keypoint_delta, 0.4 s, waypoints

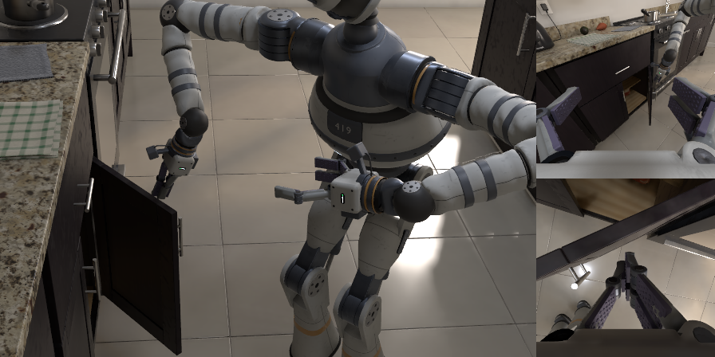R -228 1123 1624, -37 93 5, -33 -19 92, 0. L 80 766 1162, -81 21 55, 58 13 80, 120. Camera 1703, 2 55 83, 100 -4 0

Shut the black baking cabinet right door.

R494499494500501500500501500 L500500500
